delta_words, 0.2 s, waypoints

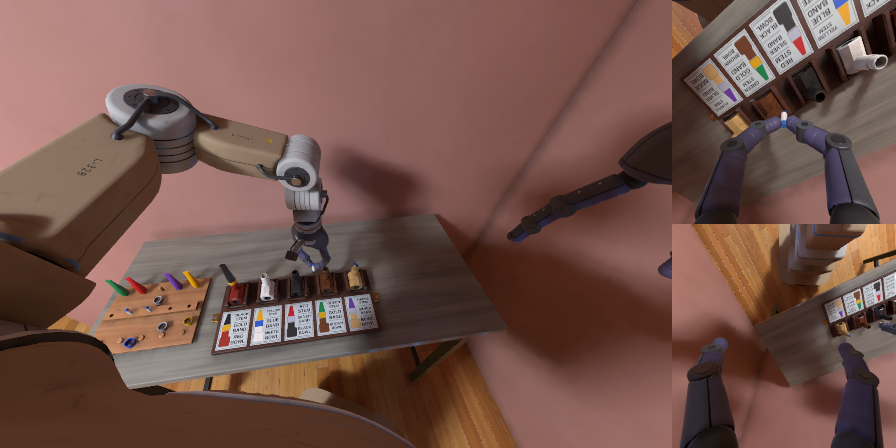R 294 203 161, 0 100 0, -94 0 34, 126, tips 0 -74 146, 0 74 147. L -62 505 350, 0 100 -1, -92 0 38, 3, tips 0 10 145, 0 -10 146. Base. Head 20 45. Camera 651, 0 71 70, 100 0 0

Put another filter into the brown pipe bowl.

R right 1 tipaway 0i500500500 L right 28 away 13 tipaway 0 close 3t500492497i500511495 B500500500
